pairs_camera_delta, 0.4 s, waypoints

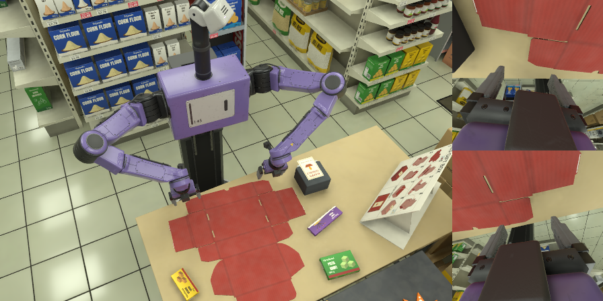R -168 205 1541, 5 48 88, -96 27 -9, 94. L 197 104 1625, -9 42 90, -97 17 -18, 94. Base. Camera 2181, -1 -64 -77

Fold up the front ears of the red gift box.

R: position x=+0 y=+0 z=+0 | L: position x=-6 y=+13 z=-17 rotation rx=-6.3 ry=-3.1 rz=-2.7 | base forward=+0 left=+0 turn_left=+0.0
